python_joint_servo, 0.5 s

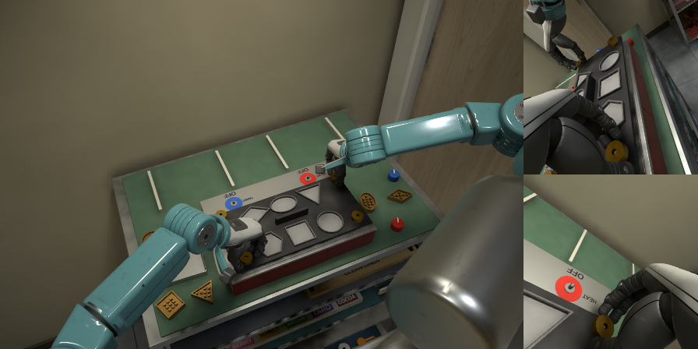R joints 123 22 -106 100 69 -81 96, 592 -89 936, 0 0 -100, 96 -28 0, 25, tips 14 26 124, 24 66 125, 7 67 125. L joints 124 64 -104 121 105 -53 -11, 465 188 934, 0 2 -100, -43 90 1, 27, tips 16 -26 125, 24 -68 125, 6 -68 125. Torso joints 188. Base. Camera 14 309 1683, 64 -23 -73, -37 -93 -3
right.servo_j([2.154, 0.388, -1.850, 1.737, 1.206, -1.418, 1.677])
right.gripper.move(0.025)
right.move_thumb(0.014, 0.026, 0.124)
right.move_index(0.024, 0.066, 0.125)
right.move_middle(0.007, 0.067, 0.125)
left.servo_j([2.161, 1.123, -1.820, 2.118, 1.839, -0.927, -0.196])
left.gripper.move(0.027)
left.move_thumb(0.016, -0.026, 0.125)
left.move_index(0.024, -0.068, 0.125)
left.move_middle(0.006, -0.068, 0.125)
torso.move(0.188)
base.move(0.000, 0.000, 0.000)

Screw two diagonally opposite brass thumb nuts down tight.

right.servo_j([2.100, 0.618, -1.797, 1.741, 1.426, -0.923, 0.627])
right.gripper.move(0.028)
right.move_index(0.024, 0.068, 0.125)
right.move_middle(0.007, 0.068, 0.125)
left.servo_j([2.246, 1.043, -1.852, 2.391, 1.190, -1.207, 1.193])
left.gripper.move(0.029)
left.move_thumb(0.015, -0.024, 0.125)
left.move_index(0.024, -0.069, 0.126)
torso.move(0.186)
